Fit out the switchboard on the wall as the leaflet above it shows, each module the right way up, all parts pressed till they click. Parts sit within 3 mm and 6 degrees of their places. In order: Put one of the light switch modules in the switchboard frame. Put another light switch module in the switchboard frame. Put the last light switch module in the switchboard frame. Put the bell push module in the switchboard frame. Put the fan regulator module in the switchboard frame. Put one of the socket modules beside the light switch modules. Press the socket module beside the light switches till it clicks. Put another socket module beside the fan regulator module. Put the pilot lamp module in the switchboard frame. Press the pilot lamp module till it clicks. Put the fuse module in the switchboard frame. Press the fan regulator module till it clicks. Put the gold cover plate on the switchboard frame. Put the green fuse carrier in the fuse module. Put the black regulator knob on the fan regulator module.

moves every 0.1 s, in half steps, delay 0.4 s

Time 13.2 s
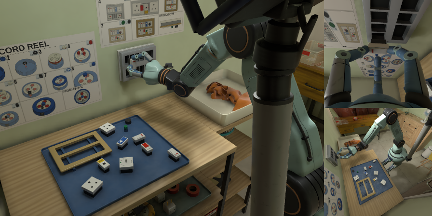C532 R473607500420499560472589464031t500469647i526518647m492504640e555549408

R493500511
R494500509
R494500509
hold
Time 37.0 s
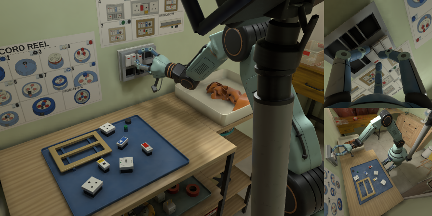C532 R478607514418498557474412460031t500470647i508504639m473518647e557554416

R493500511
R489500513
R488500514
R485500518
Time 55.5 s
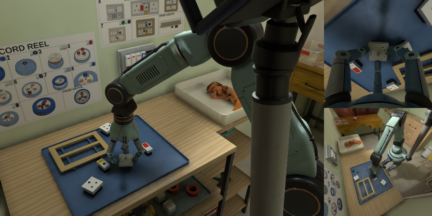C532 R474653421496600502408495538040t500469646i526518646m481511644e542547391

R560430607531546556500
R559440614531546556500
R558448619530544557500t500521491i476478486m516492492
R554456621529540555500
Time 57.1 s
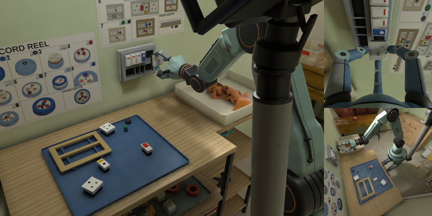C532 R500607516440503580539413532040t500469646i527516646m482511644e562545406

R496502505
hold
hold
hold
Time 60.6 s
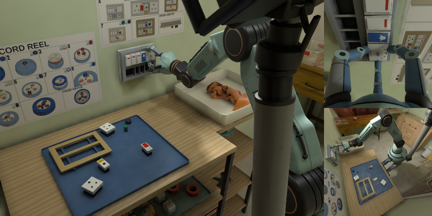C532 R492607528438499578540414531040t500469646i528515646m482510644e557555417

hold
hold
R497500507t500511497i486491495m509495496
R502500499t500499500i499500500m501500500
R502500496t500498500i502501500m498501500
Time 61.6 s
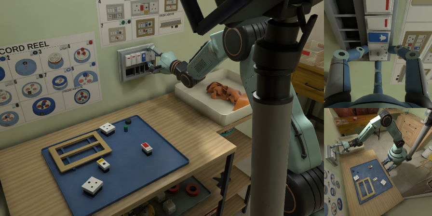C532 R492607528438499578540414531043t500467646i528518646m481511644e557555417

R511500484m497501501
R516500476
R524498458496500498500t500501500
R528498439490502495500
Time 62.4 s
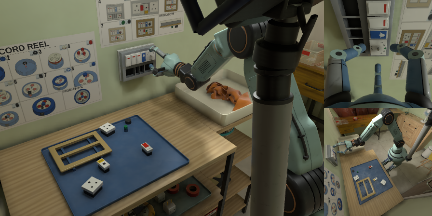C532 R497607522438500578540414532063t500460647i534520647m466519646e559550412

R471506370470490481500
R462508371469488479500
R455508375469486479500
R450510378468484477500
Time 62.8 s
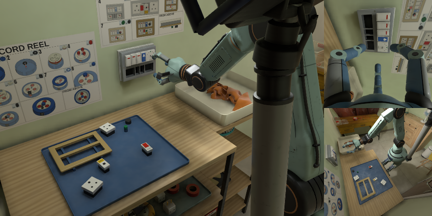C532 R500608497439519577532417546063t500460647i534520647m466519646e566538392

R444514380467482476500
R440518382467482473500
R433522381468480470500
R431526383469480467500
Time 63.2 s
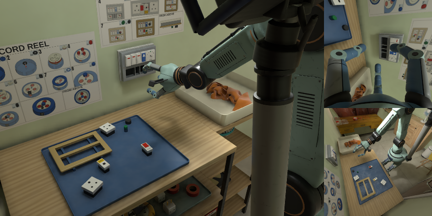C532 R493610469438543565516426565063t500460647i534520647m466519646e576532374

R432530387469480467500
R430534392470478466500
R431540397473478463500
R430548400475480462500
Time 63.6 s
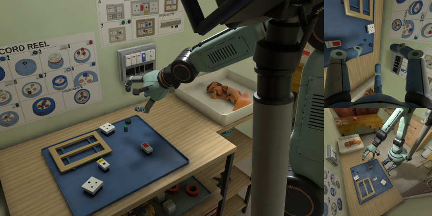C532 R482614444442568545494442581063t500460647i534520647m466519646e580532372

R433558405479482461500
R437570412481484460500
R443588425483486461500
R453598442486490464500
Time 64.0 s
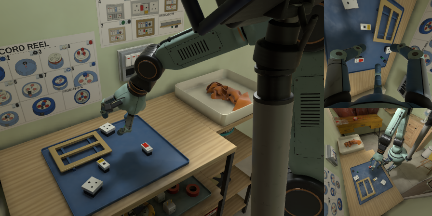C532 R468622420458588521469464588063t500460647i534520647m466519646e569534379

R472586465491494473500
R488562484494498483500
R499532494
hold
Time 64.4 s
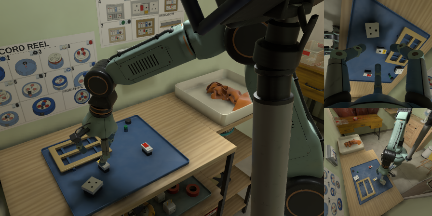C532 R455638401485599505451488587063t500460647i534520647m466519646e543544383

hold
hold
hold
R500510500
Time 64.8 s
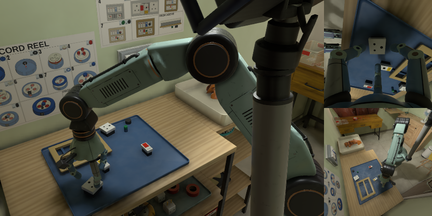C532 R452652396500600500449500586063t500460647i534520647m466519646e529553384

R501520497498498501500
R501524497
R502520499
R500516500
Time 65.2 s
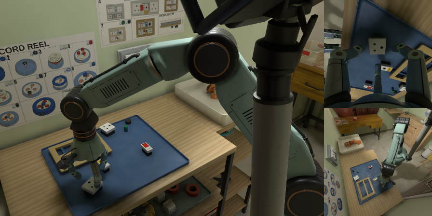C532 R452652396500600500449500586063t500460647i534520647m466519646e529553384

R500512500
hold
hold
R500500500
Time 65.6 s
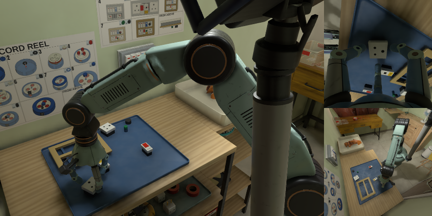C532 R452657395499600499448500585063t500460647i534520647m466519646e528554384

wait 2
R500500500500502500500t500512500i490494500m510495500
hold
R500502500t500512500i489493500m510494500
Rt500499499i501499499m509494500
Rt500509497i489492496m507496497
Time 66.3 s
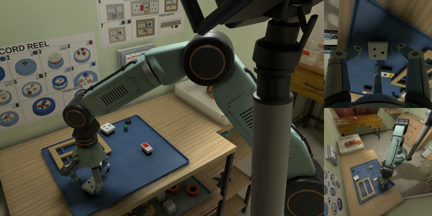C532 R452658395499600499448500585062t500461647i534520647m466519646e528554384

Rt500517493i479486490m515491492
Rt500524490i471482485m521488487
Ri473481485m520489488
Ri474480486m519490489
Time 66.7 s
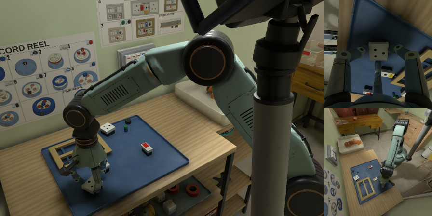C532 R452658395499600499449500586044t500468647i529518647m478512646e528554384

Rt500522491i475480486
hold
hold
hold
R506466506501500509500
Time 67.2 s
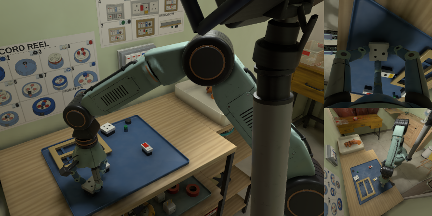C532 R452658395499600499449500586040t500470646i526518646m480511644e527555384

R513432518504502519500i475479486m519491490
R532410549508508533500
R546406577511514545500
R559418598517516551500
R563436612522520552500i475478486m518491491
R563454616527522552500
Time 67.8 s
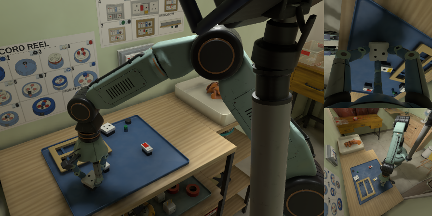C532 R453651397493600501449496586040t500470646i526518646m480511644e534550384

R561464620532522549500
R555474619536522544500
R552480621537522538500
R547486621537522534500
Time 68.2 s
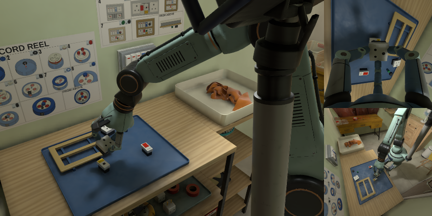C532 R464633418458590515466470589040t500470646i526518646m480511644e561536382

R545490625539522530500
R538494622539522526500i475477485
R530498620538520521500
R520500619537518519500
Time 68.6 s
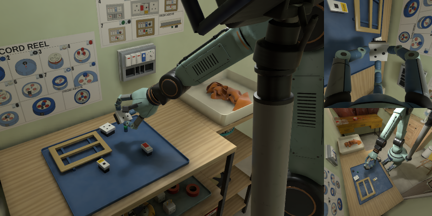C532 R475626444436564543496442581040t500470646i527518646m481511644e572534378

R510502620537518519500
R494504618536516518500
R481506616535512516500
R476508592524508513500i475477485m517491492
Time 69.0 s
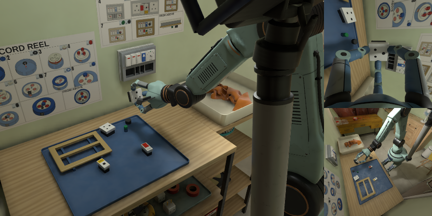C532 R483623470434535566520423561040t500470646i527517646m481511644e565537387

R474508562514504508500
R479504531507502503500
R487504513
R492502507
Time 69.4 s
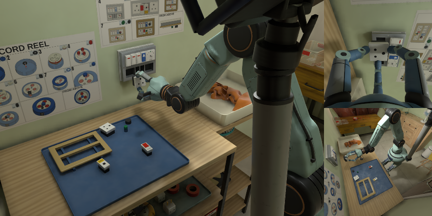C532 R483622496439508579536414536040t500470646i527517646m481511644e553548405

R494502506
hold
R497502502
hold
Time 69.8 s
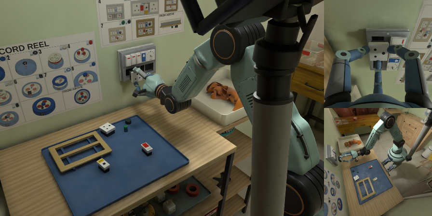C532 R479622505440500580540413530040t500470646i527517646m481511644e549555412

Ri476477485m516492492
hold
hold
hold
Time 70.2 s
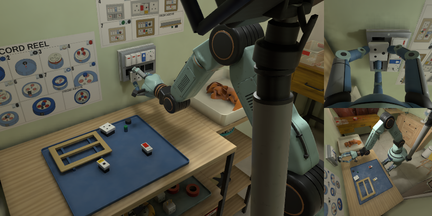C532 R478622506440500580540413530040t500470646i527517646m481511644e548555412

R499500503501496502500
R499502505502494503500
R495502510m515491493
R491502512
R489502513
R490500515
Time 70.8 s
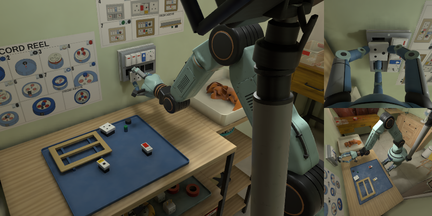C532 R478622506439500579540413530040t500470646i528517646m481511644e548556413

R493498511
R494500509
R494500509
R494500509
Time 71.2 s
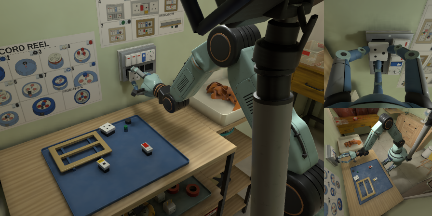C532 R476623509438499579540414530040t500470646i528517646m481511645e547558415

R497500507t500523490m514492493
hold
hold
hold
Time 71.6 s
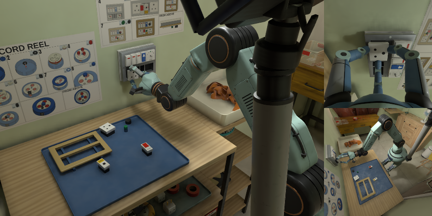C532 R475623511438499579540414530040t500470646i528517646m481511645e546559416

R496500505
R492500510
R491500512
R491500512
R491498512
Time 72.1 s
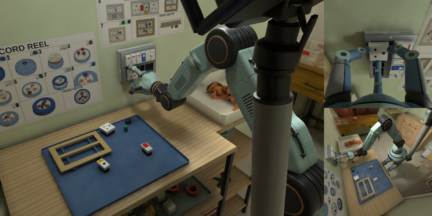C532 R474623512438499579540414530040t500470646i528517646m481511645e546559416

R487498517i475477484m513492494
R486500520
Rt500523491i473484487m518490489
hold
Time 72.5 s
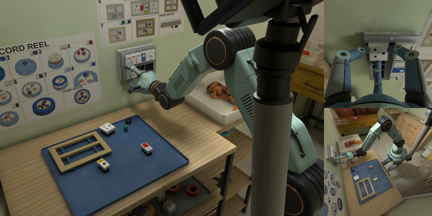C532 R473623514438499578540414530040t500470646i527517646m481511644e546561417

hold
R487498517
hold
hold
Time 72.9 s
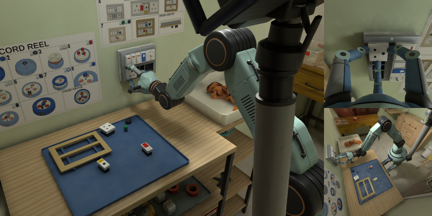C532 R472623514438498578540414530040t500469646i527516645m481510644e545561418

R494498509t500512496i486491495m510495496
R500500500t500499500i500500501m501500500
R502500496t500498500i502501500m498501500
R502500496t500497500i502501500m498501500
R502500496
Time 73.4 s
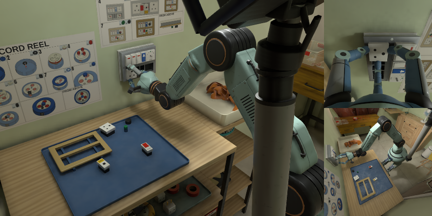C532 R472623514437498578540413530040t500470646i526517645m481510643e545561418

R504500495
R506500491
R509500488t500501500
R511500487i500499500m496502501
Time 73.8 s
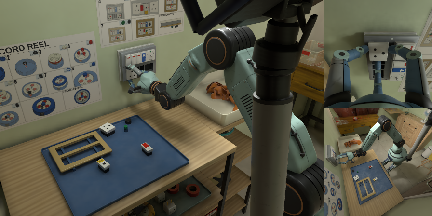C532 R473623513438499578540414530045t500466646i529519646m479512644e546560417

R509500488t500500501m494504501
R505500492t500499500m493504502
Rt500499500i501499501m495504502
Rt500499500
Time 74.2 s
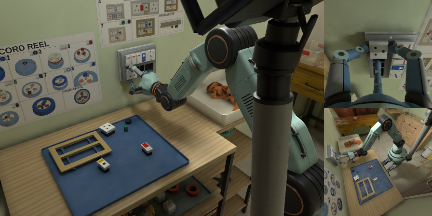C532 R475623511438499579540414530046t500466646i529519646m478512644e546559416

Rm498501501
hold
hold
R502500499
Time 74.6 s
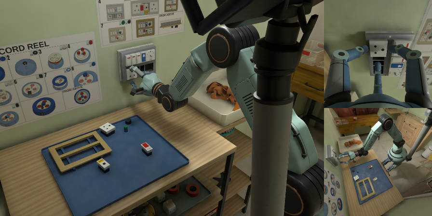C532 R475623510438499579540414530052t500465646i530518646m471517646e547558415

R501500495500498500500
R493500485504490502500
R482500478507482508500
R476502475509478506500
R474502476509478506500m500501500
R480500491505486504500
R486500508
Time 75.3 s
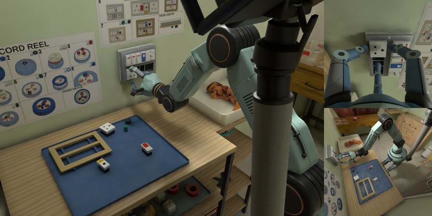C532 R475622508436497577540414531053t500465647i530517647m470517647e547558415

R491500517
R493500519
R491498520m498500501
R489500521
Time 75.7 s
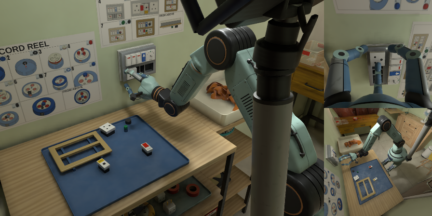C532 R470622504426491567540414532053t500465647i530517647m470517647e546561418

R488500519m494503503
Rm491504504
R487500510m489505506
Rm487506507
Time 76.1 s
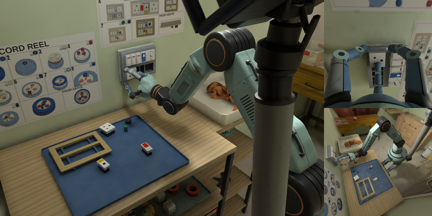C532 R469622507426491567540414532050t500465647i530517647m474515644e546562419

Rm486506507
Rm484507507
Rm483508507
Rm481508507
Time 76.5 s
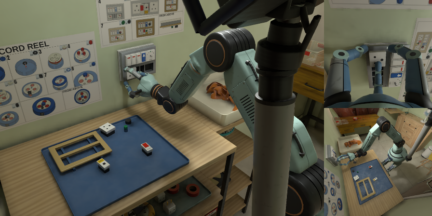C532 R469622508427491567540414531049t500465647i530517647m477514642e546563419

R487500510t500495500i504503500m475512506
R490500499m473513506
R496502489m472514505
R501502490m473513503
R506500494i501500500m477511500
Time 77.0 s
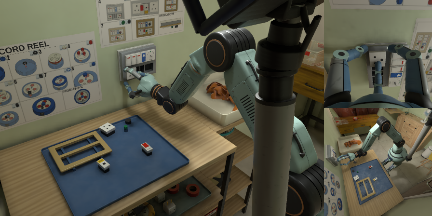C532 R469622507427491568540414531049t500465647i530517647m476515644e546563419

R510500489
R514500480m495502499
R517500462493498497500m513494499
R516502449485500490500m518492498
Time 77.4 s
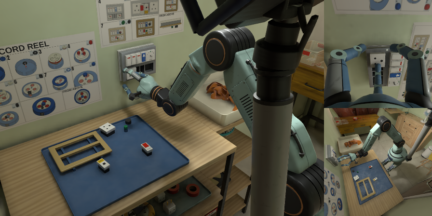C532 R469623504426491567539414531066t500460647i534520647m461522649e546561418

R503506442471500480500m515493498
R488510442456502470500m508496499
R479510450453504468500
R474510457454504470500
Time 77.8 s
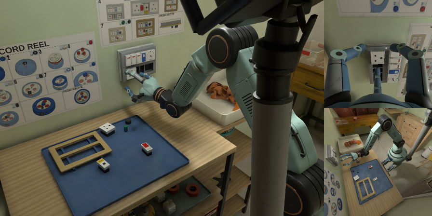C532 R472623500426493566539414534075t500460647i534520647m450527648e548558415

R471512468455506471500
R471514471454508470500
R469514472455508469500
R468516475454510467500
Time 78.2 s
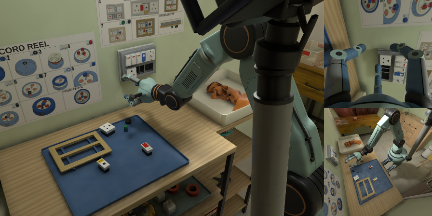C532 R470626487428525565524421556064t500460647i535520647m465520647e553547402

R465520477453514465500
R463522478453514465500
R467524480456514466500
R470524481460514468500
